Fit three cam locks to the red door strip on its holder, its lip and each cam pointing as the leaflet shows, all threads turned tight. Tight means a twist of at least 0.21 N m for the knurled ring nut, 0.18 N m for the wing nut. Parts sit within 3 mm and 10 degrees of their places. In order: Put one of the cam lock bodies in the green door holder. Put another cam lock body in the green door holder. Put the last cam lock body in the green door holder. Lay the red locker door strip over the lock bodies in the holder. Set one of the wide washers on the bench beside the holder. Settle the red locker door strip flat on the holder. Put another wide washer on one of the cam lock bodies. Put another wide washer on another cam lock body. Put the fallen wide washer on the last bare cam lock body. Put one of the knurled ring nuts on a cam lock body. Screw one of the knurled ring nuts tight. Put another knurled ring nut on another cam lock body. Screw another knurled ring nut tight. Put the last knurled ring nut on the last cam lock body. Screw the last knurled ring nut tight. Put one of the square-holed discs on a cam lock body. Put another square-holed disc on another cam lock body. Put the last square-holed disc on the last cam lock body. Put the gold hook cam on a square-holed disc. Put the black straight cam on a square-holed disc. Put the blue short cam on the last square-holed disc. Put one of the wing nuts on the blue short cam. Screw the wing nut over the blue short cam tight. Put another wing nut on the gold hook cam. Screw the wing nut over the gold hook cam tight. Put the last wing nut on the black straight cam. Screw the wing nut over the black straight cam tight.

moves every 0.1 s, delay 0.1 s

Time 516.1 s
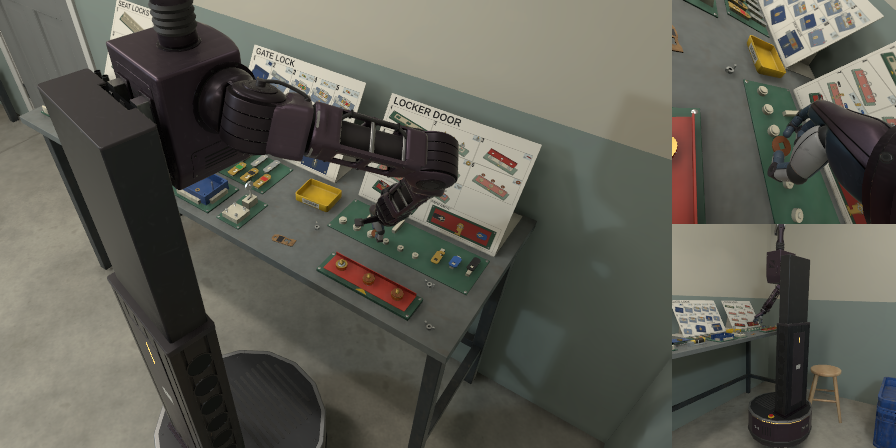C543 R521733489500600500489500599012t514521591i515555592m505537554r491534549l482534544e540634432

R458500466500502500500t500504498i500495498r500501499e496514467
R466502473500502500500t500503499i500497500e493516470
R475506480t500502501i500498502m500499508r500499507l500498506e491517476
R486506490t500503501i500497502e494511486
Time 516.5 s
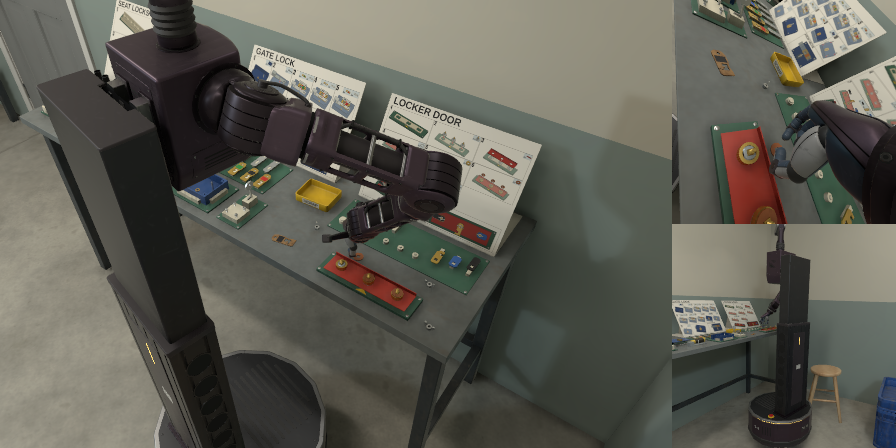C543 R506734477500600500492500600004t514526589i515549590m505537555r491535548l482534544e537640421

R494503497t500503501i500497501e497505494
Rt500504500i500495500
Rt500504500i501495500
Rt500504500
